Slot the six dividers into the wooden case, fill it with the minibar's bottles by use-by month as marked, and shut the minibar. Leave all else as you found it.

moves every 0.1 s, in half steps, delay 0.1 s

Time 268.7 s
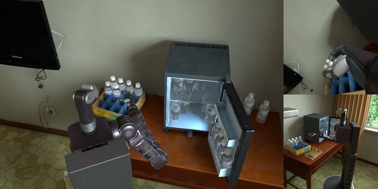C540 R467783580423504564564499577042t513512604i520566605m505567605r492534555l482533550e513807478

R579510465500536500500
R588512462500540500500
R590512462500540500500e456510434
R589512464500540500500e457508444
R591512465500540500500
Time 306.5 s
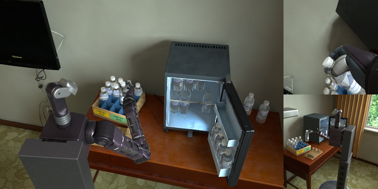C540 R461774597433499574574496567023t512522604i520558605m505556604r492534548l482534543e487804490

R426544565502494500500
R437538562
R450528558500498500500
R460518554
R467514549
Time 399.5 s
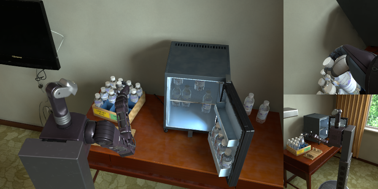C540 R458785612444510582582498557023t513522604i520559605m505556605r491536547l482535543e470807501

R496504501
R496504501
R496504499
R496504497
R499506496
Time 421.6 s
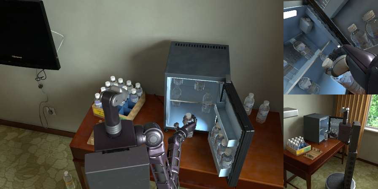C540 R555796544491508599600500509024t511520604i520558605m505556605r491535547l482535543e523808435

R401504522500460500500
R401502524500462498500
R398500527500462498500
R399496536500462498500t505519494m499491496r500501500
R401492546500462498500
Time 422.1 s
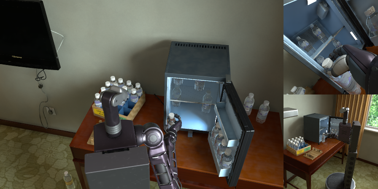C540 R532797549463508592593499537024t512520604i520558605m505556605r491535547l482535543e527807436

R406486555501466496500
R410480562501470496500
R416474567499474496500e543504596
R419470572499474494500e539500608
R423468574499476494500e527498614
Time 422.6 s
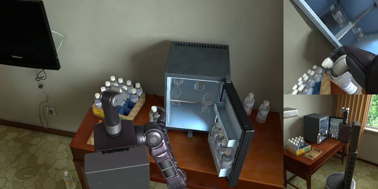C540 R508792564440509579579497561024t513520604i520558605m505555605r492536547l482535542e536809457

R423466574501478494500e517494614
R422466576501478494500e509488615
R425466574501478494500e501480614
R425466574501478494500e496474611
R427468575501480496500e488470606
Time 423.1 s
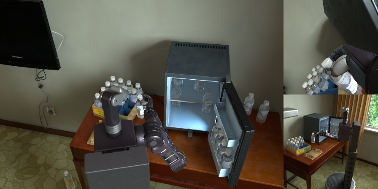C540 R488785582426512566566493575024t513520604i520558605m505555605r492536547l482535542e536806485

R433476572499484496500e480472594
R446490566501490496500t502519494m500492497e471478574
R457502560
R467506551500498498500
R475506542
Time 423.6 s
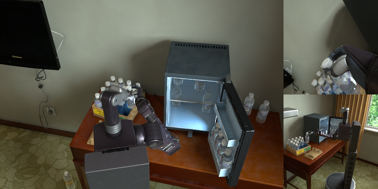C540 R473783599420513558558492581024t513520604i520558605m505555605r492536547l482535542e528802503

R482506534
R486504522
hold
hold
hold
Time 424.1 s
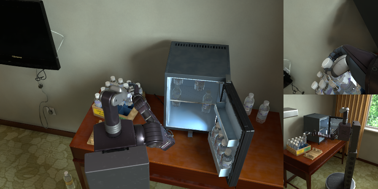C540 R470785606420514558557492581024t512520604i520558605m505556605r492536547l482535542e524801506

hold
hold
hold
hold
R501496496
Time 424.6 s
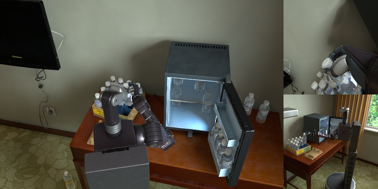C540 R470785606420514558557492581024t512520604i520558605m505556605r492536547l482535542e524801506

R501500496
R503502496
R503504494
R503502494
R501502494
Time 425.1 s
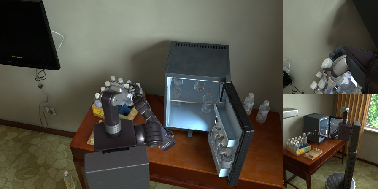C540 R471786605420514558558492581024t512520604i520558605m505556605r492536547l482535542e525801505

R499504496
R497506495
R495508495
R493508495
R493508495
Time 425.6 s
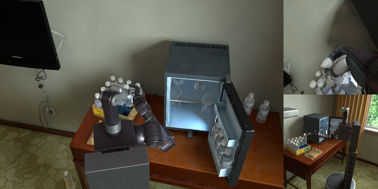C540 R470788605420514558557492581024t512520604i520558605m505556605r492536547l482535542e524802504

R495508495
R494508497
R494504497
R496500497
hold
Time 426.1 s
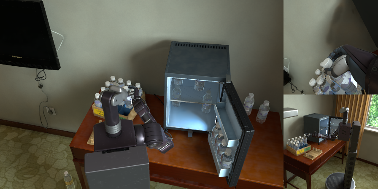C540 R469790605420514558558492581024t512520604i520558605m505556605r492536547l482535542e522803503

hold
R510512502497500506500
R517528507494500511500
R517544507494500511500
R510552504495500507500
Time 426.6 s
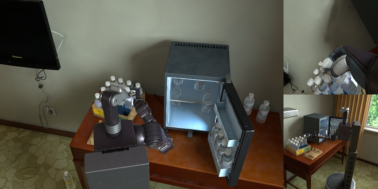C540 R472797606419511557558498582024t512520604i520558605m505556605r492536547l482535542e523804502

R502556500
R500556498
R498546498
R499532496
R498514498
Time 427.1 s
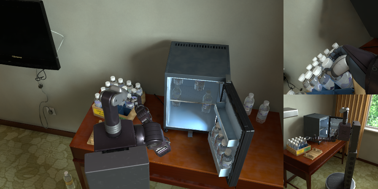C540 R473809606419511557558500582024t512520604i520558605m505556605r492536547l482535542e518806500

hold
R498496498
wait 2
R498498498t501510498i499495499m500496499
Rt499500500i500499500m500499500
Rt500498500i500502500m500502500
Rt501496500i500504500m500504500
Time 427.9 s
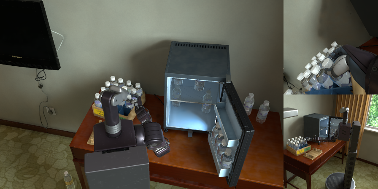C540 R473809606419511557558500582027t511518604i520559605m505557605r492536547l482535542e518806499

Rt501493500i500508500m500510500r500500501l500500501
Rt501494500i500507500m500511500r500497503l501497503
Rt501497500i500504500m501509499r500498505l500499503
Ri500501500m501502500r500499503l500499505
Rm500498500r500500502l500499504
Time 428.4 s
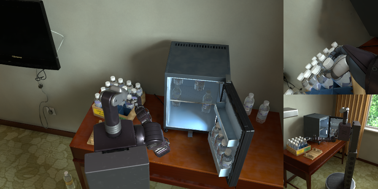C540 R473809606419511557558499582043t513512604i520567605m505569605r492533551l482534545e518806499

R500500498r500500502
R503496496l500500501
R505490493r500500502l501500501
R510482489r500500502
R512478488
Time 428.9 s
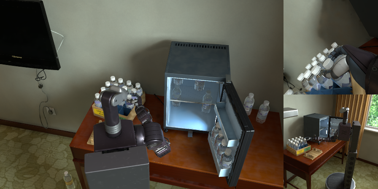C540 R474807605419511558558499582042t513512604i520567605m505566605r492533554l482533550e520806499

R517464485e539492494
R524448480e554488495
R526436464r500500501e563486488
R521434445500496500500
R515438425500492500500
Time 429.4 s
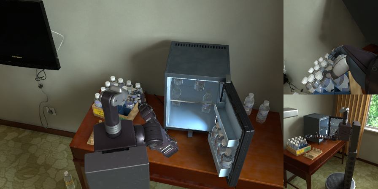C540 R480794597419511557557500582042t513512604i520567605m505566605r492533555l482533550e533804496

R506446414500488500500
R501454409500488500500
R499458411500488500500
R499464423500490500500e547482461
R498472441500492500500e537482472
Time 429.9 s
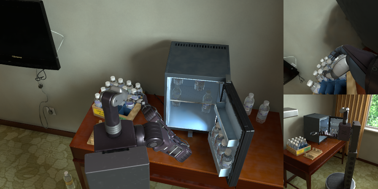C540 R481783577414512550550500586042t513512604i520567605m505566605r492533556l482533550e548800485

R498484465
R498492486
R497496495502498500500
R498500500
hold
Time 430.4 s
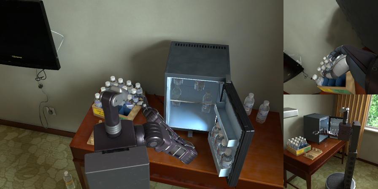C540 R481780571413512547548500588042t513512604i520567605m505566605r492533556l482533550e550799482

hold
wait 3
R498502502
hold
hold
hold
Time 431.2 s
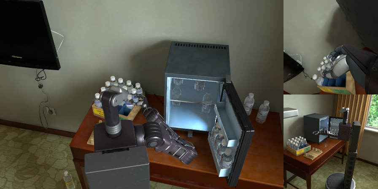C540 R481781571413512547548500588042t513512604i520567605m505566605r492533556l482533550e550799482

B500502497
B501506487
B502512473
R494498499 B503519459
B504524447
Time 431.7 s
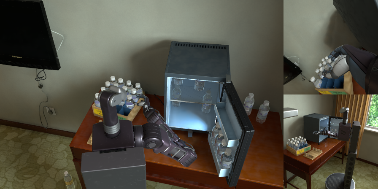C540 R486781570416511554554500584042t513512604i520567605m505566605r492533556l482533550e548799476

B505528438
B505530433
B505532428
B506533427
B506531431
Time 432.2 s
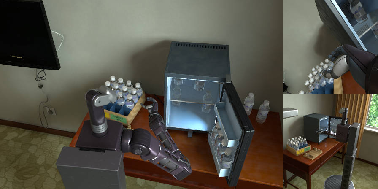C540 R501780562433511573574499567042t513512604i520567605m505566605r492533556l482533550e537799456

B505528437
B504524446
B503520457
B502514469
B501507483
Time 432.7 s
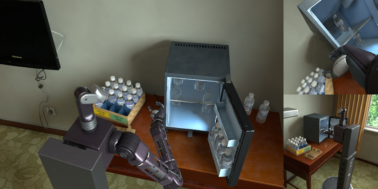C540 R511780554448512585585500552042t513512604i520567605m505566605r492533556l482533550e526799443

hold
hold
hold
hold
hold
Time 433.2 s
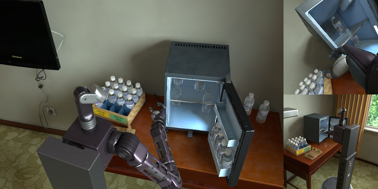C540 R512780554449511585586500551042t513512604i520567605m505566605r492533556l482533550e526799442

hold
hold
R507498493500504500500
R518494487500508500500
R548486482500514500500
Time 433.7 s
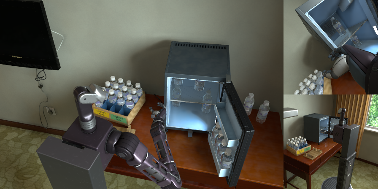C540 R515780552452511587588500548042t513512604i520567605m505566605r492533556l482533550e526799441

R578478483500520500500
R594476481498522500500e530470479
R598476482498522500500e532468481
R598474482500522500500e527470484
R598474484500522500500e522474488
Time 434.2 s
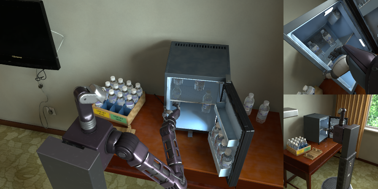C540 R538774548468512594595500532042t513512604i520567605m505566605r492533556l482533550e532792436

R598474484500524500500e520474491
R596474482500524500500
R596476482500524500500
R590476483498522498500
R571480488498518498500
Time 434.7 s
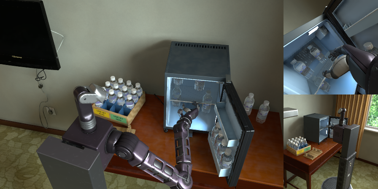C540 R566767543489513599599500512042t513512604i520567605m505566605r492533556l482533550e537786435

R550486492500512500500e514484502
R525494496
R506496499
R498498500500502500500
hold
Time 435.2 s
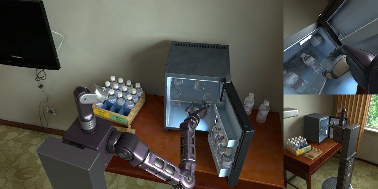C540 R571766542493512599600500507042t513512604i520567605m505566605r492533556l482533550e539783435

R498500502
R502500512t500488500i500512500m500512500
R507500532t500487500i500513500m500513500
R513500553500498500500
R517500566
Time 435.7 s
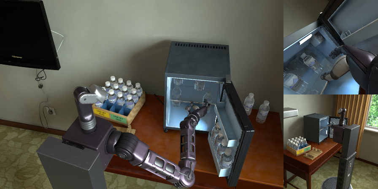C540 R574766550492512599600500508066t513500604i520579605m505579605r492533556l482533550e540784441

R519498570500498500500
R519498570e509490568
R519498570500498500500
R519498568
R519500570500498500500
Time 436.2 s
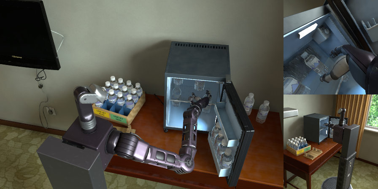C540 R579766566490512599600500510067t513499604i520580605m505579605r492533556l482533550e541782460

R519500570
R519498570
R519498570500498500500
R518498564
R515498553
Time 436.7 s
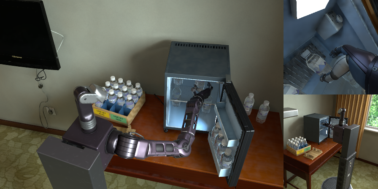C540 R584766586488512599599500512067t513499604i520580605m505579605r492533556l482533550e539776479

R510498536
hold
hold
hold
hold
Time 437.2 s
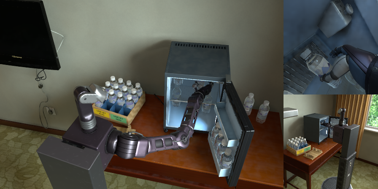C540 R586766589489512599599500511067t513499604i520580605m505579605r492533556l482533550e538774484

hold
R496498499
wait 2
R494498509
R492498521
R491498529
R493498529
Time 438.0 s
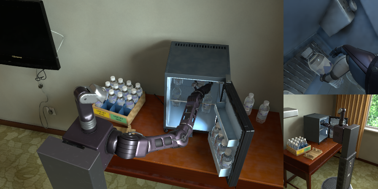C540 R585766593489512599599500511067t513499604i520580605m505579605r492533556l482533550e536772488

R493498527
R494496523
R496498513
hold
R496498499
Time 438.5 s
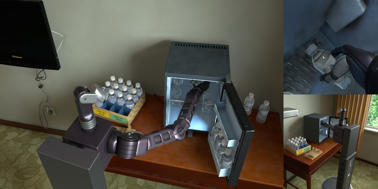C540 R584766598489512599599500511067t513499604i520580605m505579605r492533556l482533550e534769493

hold
hold
Rt500507500i500495500m500495500
hold
Rt500506500i500496500m500495500
Rt500506500i500495500m500495500
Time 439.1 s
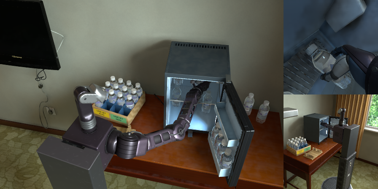C540 R584766598489512599599500511056t513506604i520575605m505574605r492533556l482533550e534770494

Rt500505500m500495500
Rt500501500i500495500m501500500
Rt500507500i500498500m500497500r500501499
Rt500515499i500495500m500493499r500500498l500500498
Rt501522497i499491499m500490498r500500497
hold
R497496493t501521497i499489499m500489498r500500498l501500498
R495490483r500500498
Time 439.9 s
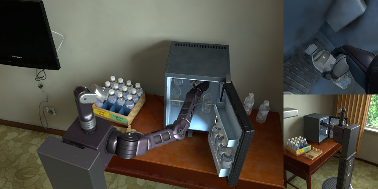C540 R584766598489512599599500511051t513509604i520572605m505573605r492533552l482533547e534770493

R493488470r500500498l501500498e516514464
R490490462
R488494453t504521497i500490500r500500498l500500498
R487494447
R487494443
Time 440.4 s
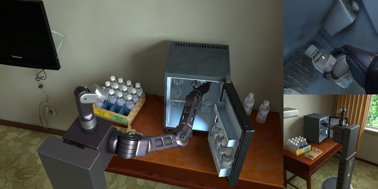C540 R583765589489513599599501511051t511509604i520572605m505572605r492533550l483533545e538776482

R487494443t504521497r500501498l500501499
R488498453
R491502468
R495504483
Rm499489499r499501499l500501499
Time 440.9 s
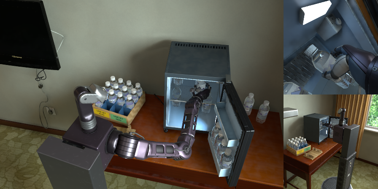C540 R581766578489512599599500511051t512508604i520572605m505572605r492534548l482534544e540780471

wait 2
R496498499t502511499i500495500m500495499
Rt499500500i501500500m501500500l500499501
Rt500498500i500502500m500502500r501500500
Rt500496500i500504500m500504500
Rt500489500i500510500m500510500r500500501l500500501
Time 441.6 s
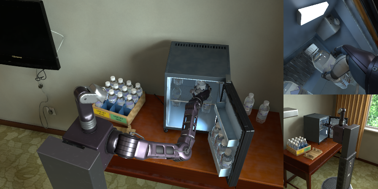C540 R581766578489512599599500511056t513506604i520575605m505575605r492535547l482534544e540780471

Rt500491500i500508500m500508500r500499503l501499503
Rt500495500i500503500m500503500r500499506
Rr500499505l500499504
Rl500500503
R496498497r500500502
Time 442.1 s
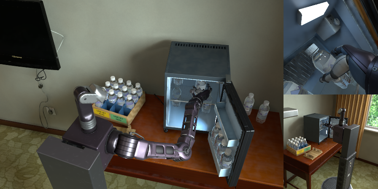C540 R581766578489512599599500511071t512497605i520581606m505581605r492533553l482533548e540780471

R497494495l500500501
R497488493r500500502l500500501
R499478492
R499466492e516480490
R497456493502500498500e517476493
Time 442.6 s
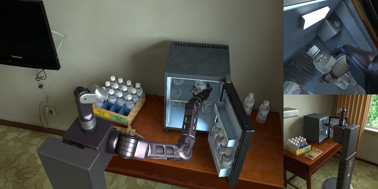C540 R581762576489512599599500511071t512497605i520581606m505581605r492533555l482533550e541778470

R497450495e512478498
R496450497502500500500e510480504
R496454499e509480506
R498466500e508484503
R498482500e504492501
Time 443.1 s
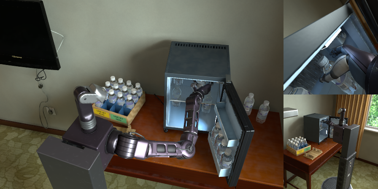C540 R581751576489511599599500511071t512497605i520581606m505581605r492533555l482533550e544773471

Re502498500
hold
hold
R498498512500498498500t500505500i500495500m500494500
R496498522498496500500t500511500i500489500m500488500
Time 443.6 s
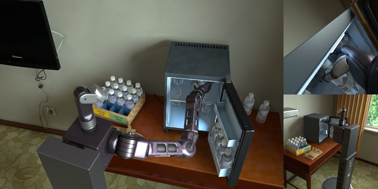C540 R581750577488511599599500512065t513500605i520578606m505577606r492533555l482533550e544773472

R497500518498496500500t500511500i500489500m500488500
Rt500510500i500491500m500495500
R496498499t500503500i500496500m500496500
Rt500503500i500497500
hold
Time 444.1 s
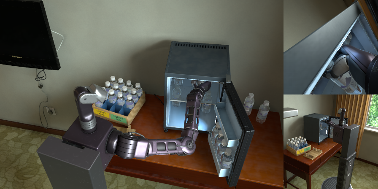C540 R581750579487512598599500513043t513511605i520567606m505567606r492533555l482533550e544771473

Rt500503500i500495500m500495500
Rt500504500i500495500m500494500
Rt500504500i500494500m500494500
Rt500504500i500494500m500494500
Rt500505500i500494500m500494500
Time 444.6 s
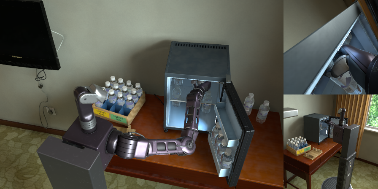C540 R581750579487512598599500513030t513516605i520559606m505559606r492533555l482533550e544771473

Rt500505500i500499500m500494500
Rt500505500m500494500
Rt500504499i499496499m500498499
Rt501511497i499491498m500495497r499501498l500500499
Rt502518495i499488497m500491496r500500497l501500498
R495496491t502520494i499488497m500491496
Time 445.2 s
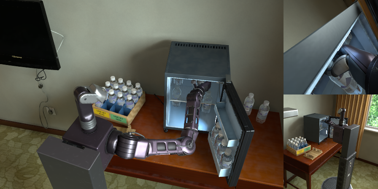C540 R581750579487512598599500513024t513519604i520557605m505555605r492534554l482533549e544771474

R493490479m499490496r500500498l501501498
R491488460r500500498l501500498
R487490443r500500498l500500498
R485492435r500500498l500500498e514500431
R483492432e512496427
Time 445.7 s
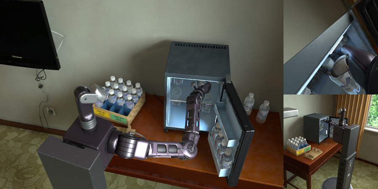C540 R579749570487512598599500513023t511520604i520556605m505555605r492534551l483533546e546773463

R483494430t504520495m500491497r500500498l500500498e511494423
R484496426e510490418
R483496420e509480410
R480494412496500499500r499501499l500501499
R475490407494494499500
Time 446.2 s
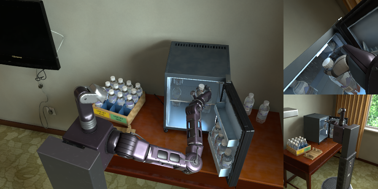C540 R576749551487512598599500513023t512519604i520556605m505554605r492534549l482533544e548769441

R464482411496482499500e493450395
R455476417496472499500e479476407
R451470419498466500500r500501499l500501500e470488412
R451468419500464498500
R451466417502464498500
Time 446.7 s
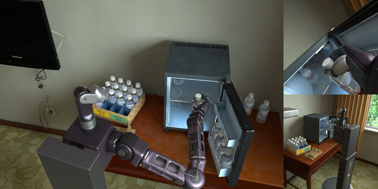C540 R565745526465516592594501535023t512519604i520556605m505554605r491535547l482535543e543762416

R456468426502468498500
R465474441502474500500
R474482461502480500500
R487490484
hold
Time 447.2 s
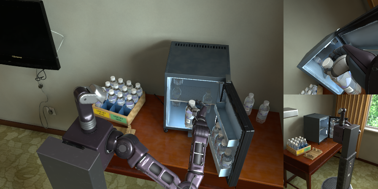C540 R556740513448515584585500553023t512519605i520556606m505554605r491535547l482535543e537765408

hold
Rt505520494i498489497r500501499
hold
hold
hold
